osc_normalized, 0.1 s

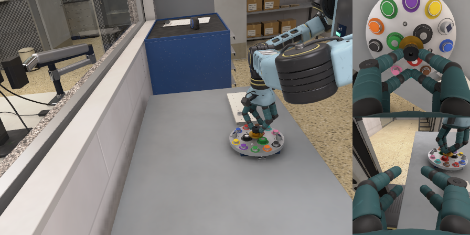R 215 -250 110, -9 96 -27, 100 9 0, 30, tips 19 -23 131, 19 23 131, -19 23 131, -19 -23 131. L 343 -25 64, 0 0 -100, 70 -71 0, 18, tips 19 17 130, 19 -18 131, -19 -5 127, -19 6 126. Base. Camera 540 767 531, 7 -88 -46, -99 -2 -11

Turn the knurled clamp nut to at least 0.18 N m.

[0.000, 0.000, 0.000, 0.000, 0.000, 0.000, 0.48, 0.000, 0.000, 0.000, 0.000, 0.000, 0.000, 0.000, 0.000, 0.000, 0.000, 0.000, 0.000, -0.009, 0.025, 0.000, 0.000, 0.001, -0.333, 0.94, 0.000, 0.000, 0.000, 0.000, 0.000, 0.000, 0.000, 0.000, 0.000, 0.000, 0.000, 0.000, 0.000, 0.000, 0.000]
